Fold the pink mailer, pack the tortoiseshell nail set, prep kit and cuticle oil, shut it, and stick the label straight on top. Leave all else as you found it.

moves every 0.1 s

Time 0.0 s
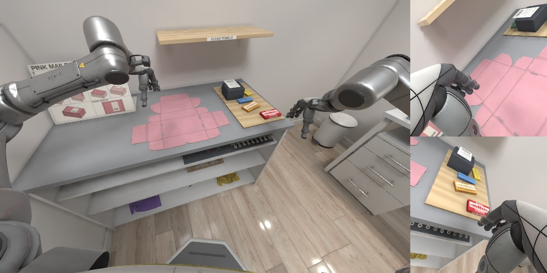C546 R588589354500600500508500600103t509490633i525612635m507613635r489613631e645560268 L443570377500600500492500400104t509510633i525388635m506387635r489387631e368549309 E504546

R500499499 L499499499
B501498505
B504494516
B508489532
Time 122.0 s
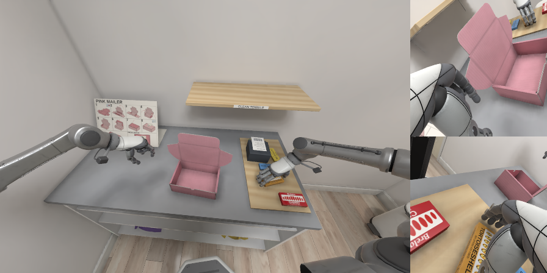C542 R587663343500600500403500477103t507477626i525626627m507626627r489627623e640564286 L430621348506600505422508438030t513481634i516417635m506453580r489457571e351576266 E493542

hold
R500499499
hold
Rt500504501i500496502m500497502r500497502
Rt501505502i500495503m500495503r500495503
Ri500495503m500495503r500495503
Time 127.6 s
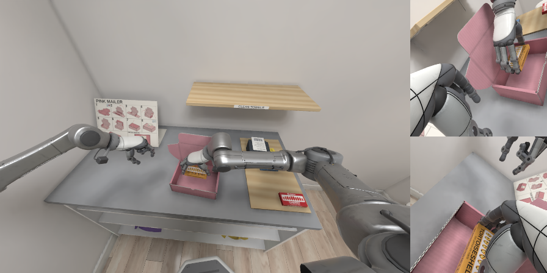C542 R486644344500600500402500520103t509488632i525610635m507609636r489609631e596595319 L430621348506600505422508438030t513481634i516417635m506453580r489457571e351576266 E493542

R501501500t498516503
R501511499t498516503r500497501
R501523498t498516503
R501529497t498516503
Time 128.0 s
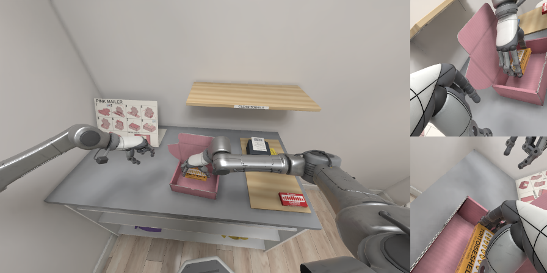C542 R486650344501600500402501520103t509488632i525610635m507609636r489609632e596597318 L430621348506600505422508438030t513481634i516417635m506453580r489457571e351576266 E493542

R501529498t498516503r500498500
R501528498t498516503
R501526499t498516503
R501521499t498515503
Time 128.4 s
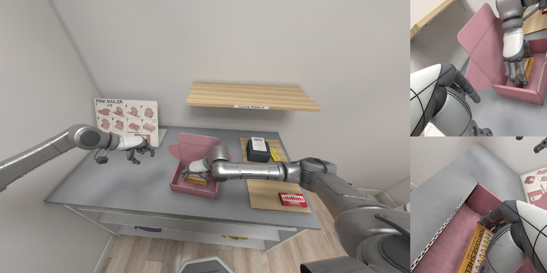C542 R486662344501600500402501520103t509488632i525610635m507609636r489609631e595603314 L430621348506600505422508438030t513481634i516417635m506453580r489457571e351576266 E493542

R501515499t498515503r500497501
R501507499t497515503
R501502499t497516503
R501502499500501500500t497516503r500498500
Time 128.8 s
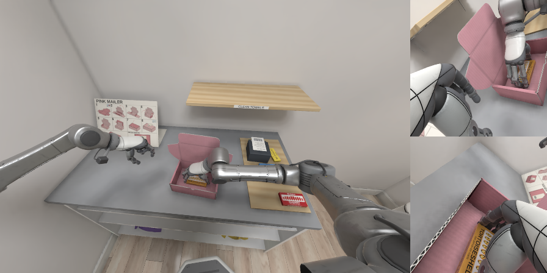C542 R486664344500600500402500520103t508488632i525610635m507609635r489609632e594606313 L430621348506600506422508438030t513481634i516417635m506453580r489457571e351576267 E493542

Rt497516503
Rt497516503
R501499499500500500500t497516503
Rt497516503r501497501
Rt497516503
Rt497516503
R501499499t497516503r500498500
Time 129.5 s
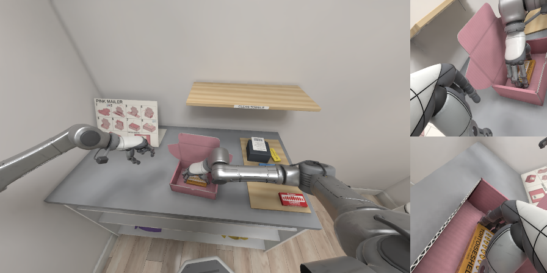C542 R486664344500600501402500521103t508488632i525610635m507609636r490609631e594606313 L430621348506600505422508438030t513481634i516417635m506453580r489457571e352576266 E493542

Rt497516503
Rt497516503
Rt497516503
Rt497515503i500493501r500497501
Rt499507502i500497501m500498500r500499500
Rt500499500i500501500m500501500r500501500
hold
Rm500501500r500501500
Rt500501500i499500500m500501500r500501500
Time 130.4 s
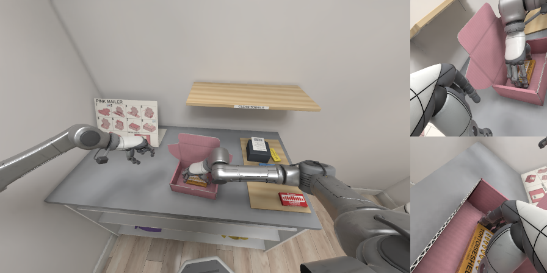C542 R486664344500600500402500521103t508485631i525612635m507610636r489610631e594606313 L430621348506600505422508438030t513481634i516417635m506453580r489457571e352576266 E493542

Rt500499500i500501500m500502500r500502500
Rt500496498i500508496m500505498r500506498
Rt499493496i500511494m500508496r500509496
Rt499494496i500512492m500509495r499509495
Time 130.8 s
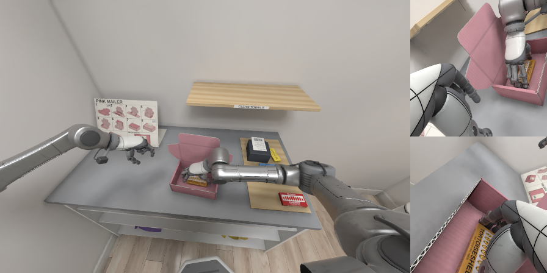C542 R486664344500600500402500521103t508480629i525617633m507617633r489617629e594606313 L430621348506600505422508438030t513481634i516417635m506453580r489457571e351576266 E493542

Rt500498498i500507496
Rt500502500i500501498
Rr500501500
hold
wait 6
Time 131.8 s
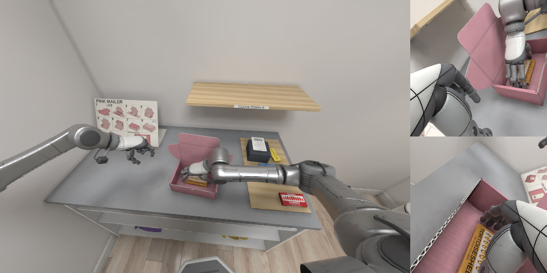C542 R486664344500600500402500521103t508481628i525621630m507621630r489622626e594606313 L430621348506600505422508438030t513481634i516417635m506453580r489457571e351576266 E493542

R501486499
R501472499
R501464499
R501464499499500500500
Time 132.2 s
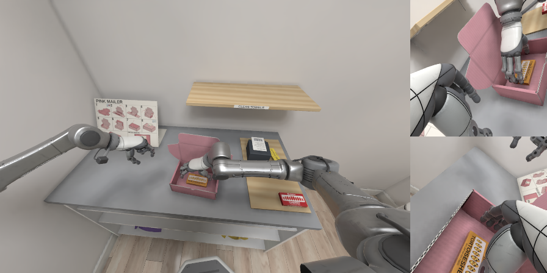C542 R486653343500600501402500521103t508481628i525621630m507621630r489622627e595602315 L430621348506600505422508438030t513481634i516417635m506453580r489457571e351576266 E493542

R501463499
R501466499
R500478499
R501491500
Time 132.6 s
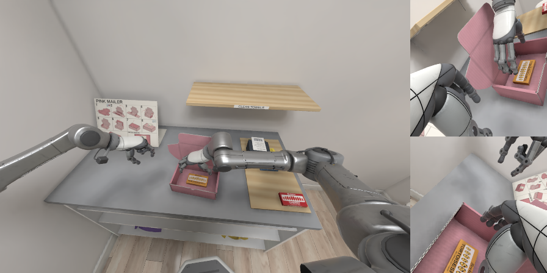C542 R486642343500600500402500521103t508481628i525621630m507621630r489622627e597595319 L430621348506600505422508438030t513481634i516417635m506453580r489457571e351576266 E493542

R501498499
hold
R504499498500499500500t500502501i500498501m500498501r500498501
R523496496500497500500t501506503i500494503m500495503r500495503
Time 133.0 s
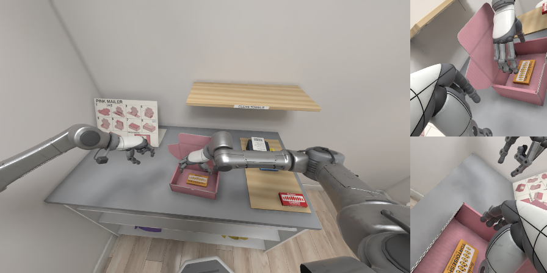C542 R487642343500600500402500520103t508482629i525621630m507621631r489621627e597594319 L430621348506600505422508438030t513481634i516417635m506453580r489457571e352576266 E493542

R544493493500494500500t501509505i500491505m500492505r500492505
R557491492500493500500t501510505i500489505m500490504r500490504
R559489492500492500500t501510503i500489503m500489502r500489502
R558489492499492500500t502510501i500489501m500488500r500488500
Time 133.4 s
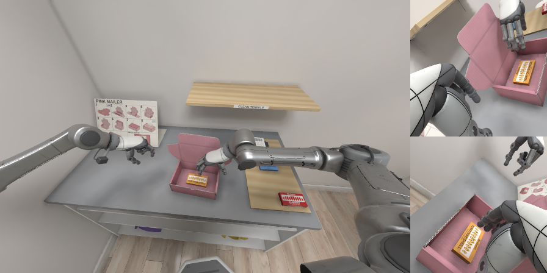C542 R509638340500600500400500510097t509494634i525607636m507608635r489608631e614584312 L430621348506600505422508438030t513481634i516417635m506453580r489457571e351576266 E493542

R557490492499492500500t501509500i500491500m500489500r500489500
R557491493499492500500t501504500i500491500m500489501r500489500
R557491493499493499500t501505500i500491500m500489500r500489500
R559492495t501507500i500490500m500494500r500495500
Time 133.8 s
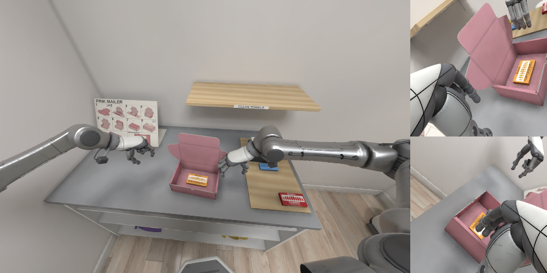C542 R532635337500600500400500499077t511502634i525595635m507594635r489594631e631568300 L430621348506600505422508438030t513481634i516417635m506453580r489457571e351576266 E493542

R558493498499500500500t502510500i500496500m500495500r500495500
R559496501498505500500t501505500i501500500m499500500r500497500
R558499504498509500500t500503500i500497500m500496500
R557501507498513499500i500499500m500499500
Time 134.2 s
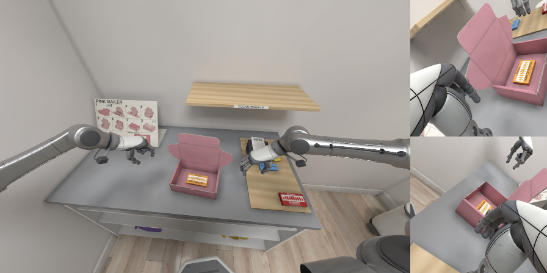C542 R556634338499600498400499508066t512509634i525591635m506591635r489591631e641554286 L430621348506600505422508438030t513481634i516417635m506453580r489457571e351576266 E493542

R555502509498515499500t501503500i500497500m500498500
R550504511498517500500t500505500i500498500m500499500e508479480
R543506511498519501500t500501500i500499500
R536507511498520501500t500502500i500499500
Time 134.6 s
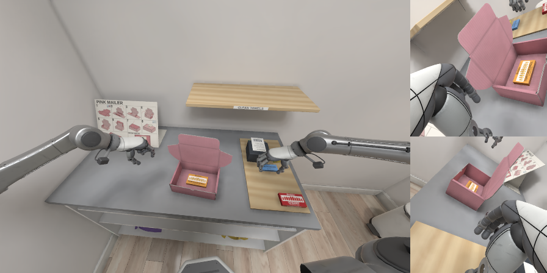C542 R575637343497600495406499533061t512512634i525589635m507590635r489591631e645547276 L430622348506600505422508438030t513481634i516417635m506453580r489457571e351577266 E493542

R530508511498520501500t500499500
R527508512499520501500t500501500
R524508511499519501500
R523508510499519502500
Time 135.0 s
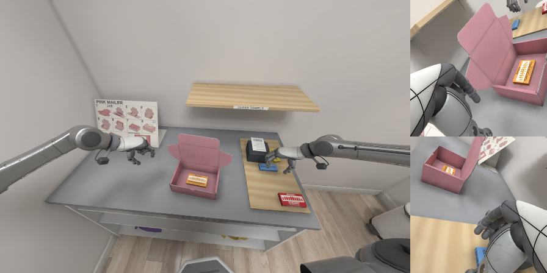C542 R586641348493600494418498558061t512512634i525589635m507590635r489591631e646545272 L430622348506600505422508438030t513481634i516417635m506453580r489457571e351577266 E493542

R522509510498520502500
R521509510498520502500
R520509511499520501500
R521509510499520501500
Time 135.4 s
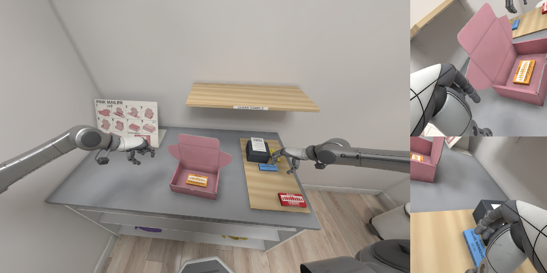C542 R595645352489599494438498579061t512512634i525589635m507590635r489591631e647545271 L430622348506600505422508438030t513481634i516417635m506453580r489457571e351577266 E493542

R520509510499519502500
R520509511499519502500
R521509512499520502500
R520509515499520502500
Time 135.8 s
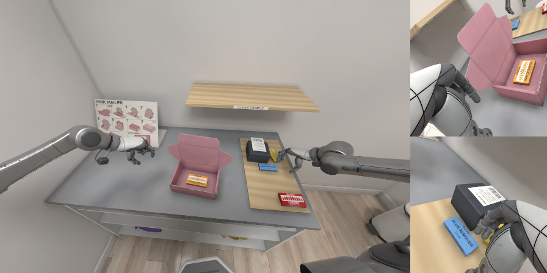C542 R604649357484599495463499593060t512512634i525589635m507590635r489591631e647549269 L430622348506600505422508438030t513481634i516417635m506453580r489457571e351577266 E493542

R519510519499520501500
R516510527499519501500
R512510535499517501500
R504507542500511501500i500501500
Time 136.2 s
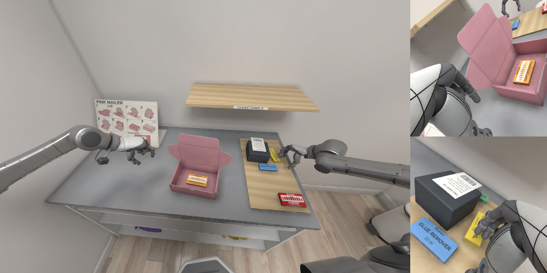C542 R610653370480598497487501599060t512513634i525589635m507590635r489591631e647560271 L430622349506600505422508438030t513481634i516417635m506453580r489457571e351577267 E493542

R497505545500506500500
R492503547e483520536
R490502546
R489502547
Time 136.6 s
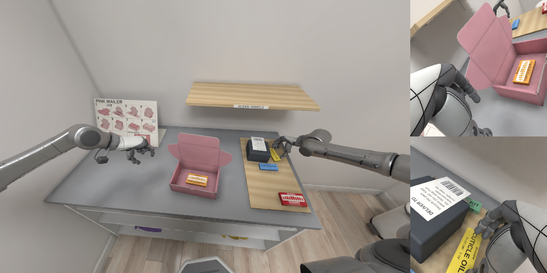C542 R607654389479598497490501600061t512513634i525590635m507590635r489591631e640568284 L430621348506600505422508438030t513481634i516417635m506453580r489457571e351576266 E493542

R489501546
R489502545501500500500
R489502546
R489503546
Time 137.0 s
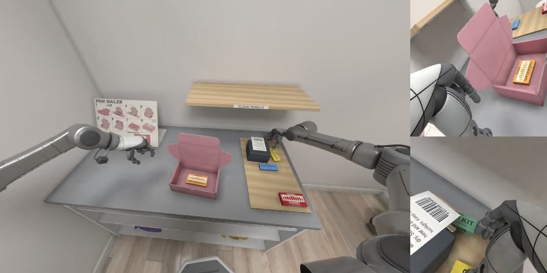C542 R603656408479598497490501600061t512513634i525590635m507590635r489591631e629575300 L430621348506600505422508438030t513481634i516417635m506453580r489457571e351576266 E493542

R490502543
R493500527
R497499510
Rt500499500
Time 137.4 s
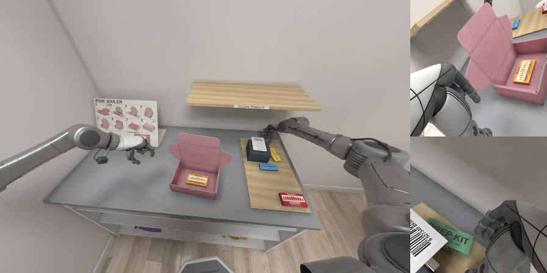C542 R602657417479598497490501600061t512513634i525590635m507590635r489591631e619579309 L430621348506600505422508438030t513481634i516417635m506453580r489457571e351576266 E493542

hold
hold
hold
R498499499
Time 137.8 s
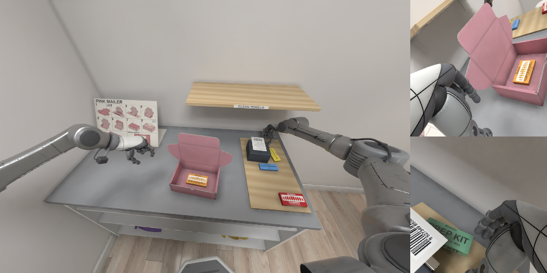C542 R601657418479598498490500600061t512512634i525590635m507590635r489591631e619579310 L430621348506600505422508438030t513481634i516417635m506453580r489457571e351576266 E493542

R497498498
R498498498
hold
hold
hold
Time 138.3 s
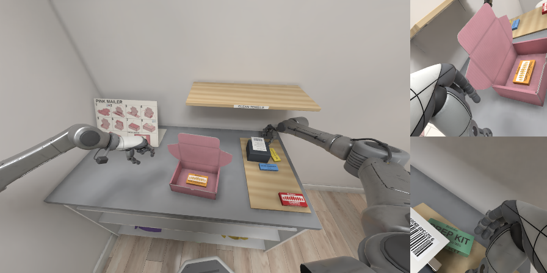C542 R601657418479598498490500600061t512512634i525590635m507590635r489591631e619579310 L430621348506600505422508438030t513481634i516417635m506453580r489457571e351576266 E493542

R488499503500497500500
R478500506500495500500
R474503508500494500500
R480507506500495500500
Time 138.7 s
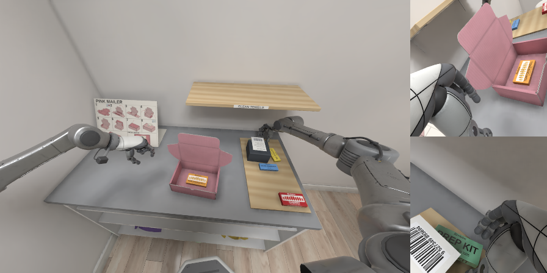C542 R594657420480598497485500599062t512512634i525590635m507590635r489591631e615580313 L430621348506600505422508438030t513481634i516417635m506453580r489457571e351576266 E493542

R487511503
R496512500
R500508498
Re495500504
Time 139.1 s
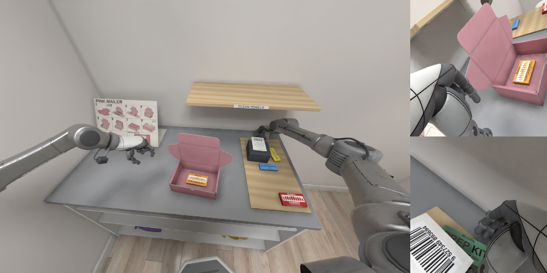C542 R592662421479598496482500598062t512512634i525590635m507590635r489591631e611583315 L430621348506600505422508438030t513481634i516417635m506453580r489457571e351576266 E493542

hold
hold
Rt500502500i500498500m500498500r500498500
Rt501505500i500495500m500495500r500495500
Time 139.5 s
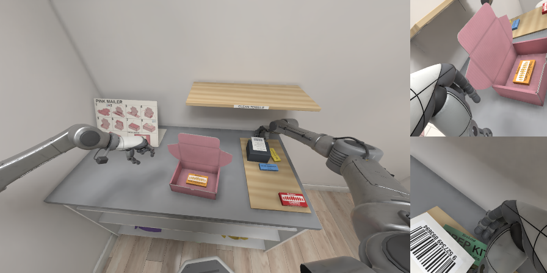C542 R591662421479598496482500598061t512512634i525590635m507590635r489590631e611582315 L430621348506600505422508438030t513481634i516417635m506453580r489457571e351576266 E493542

Rm500495500
Rt501505500i500495500m500495500r500495500
Rt501504500i500495500m500495500r500495500
Rt501504500i500495500m500495500r500495500
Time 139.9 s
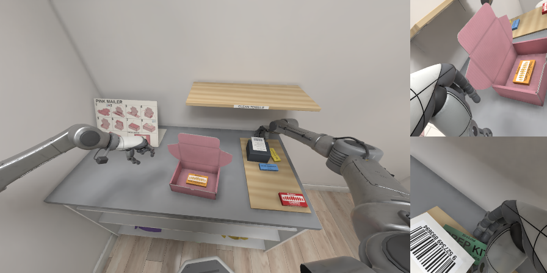C542 R591662421479598496482500598049t513518634i525583636m507583635r489584631e611582315 L430621348506600505422508438030t513481634i516417635m506453580r489457571e351576266 E493542

Rt501504500i500495500m500495500r500495500
Rt501504500i500495500m500495500r500495500
Rt501504500i500495500m500499500r500495500
Rt501504500i500495500m500500499r500495500
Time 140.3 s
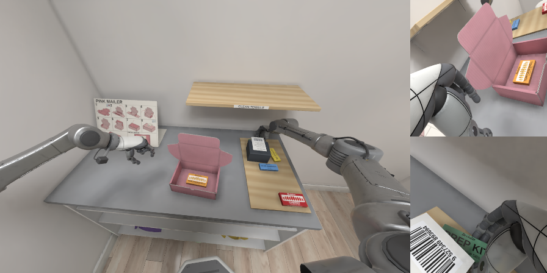C542 R591662421479598496482500598040t514522634i525577636m507581636r489577631e611582315 L430621348506600505422508438030t513481634i516417635m506453580r489457571e351576266 E493542

Rt501504500i500494500r500495500
Rt500502500i500498500m500498500r499500500
Rt500507499i499496499m500496500r500499500
Rt501513497i499494498m500495499r500498499
Rt501515497i499493498
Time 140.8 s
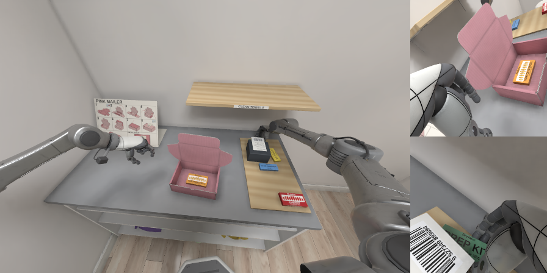C542 R591662421479598496482500598038t514524634i525575636m507580635r489576631e611582315 L430621348506600505422508438030t513481634i516417635m506453580r489457571e351576266 E493542

Rt501515497i499491498m500494499
Rt501513498i499490498m500494499
Rt500513498
Rt500513498
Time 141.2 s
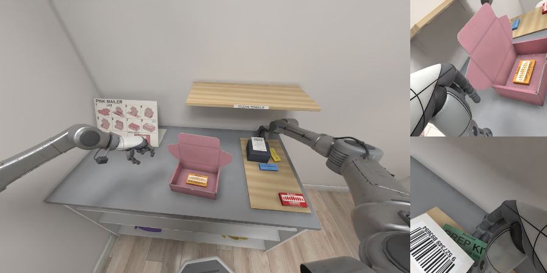C542 R591662421479598496482500598036t514525634i525576636m507579635r489577631e611582315 L430621348506600505422508438030t513481634i516417635m506453580r489457571e351576266 E493542

R501498498t500513497
R506490497t500513497
R514483495t500513497
R528485494t500513497m500498500
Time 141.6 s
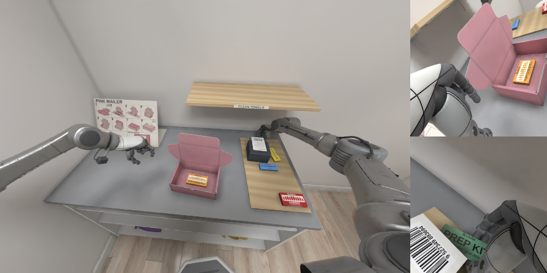C542 R594659420480598496482500598035t514525634i525575636m507576635r489576631e613581314 L430621348506600505422508438030t513481634i516417635m506453580r489457571e351576266 E493542

R540492492t500514497
R546495488500500500500t500514497
R544494483500500499500t500514497m500498499
R538491470500502497500t500514497
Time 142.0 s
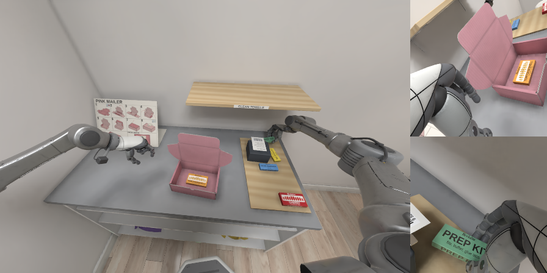C542 R609657417480598496482500598035t514525634i525575636m507577635r489576631e618579310 L430621348506600505422508438030t513481634i516417635m506453580r489457571e351576266 E493542

R532488457501504496500t500514497e544478461
R527486448501504496500t500514497
R521486446501504496500t500514497
R512487446500502496500t500514497
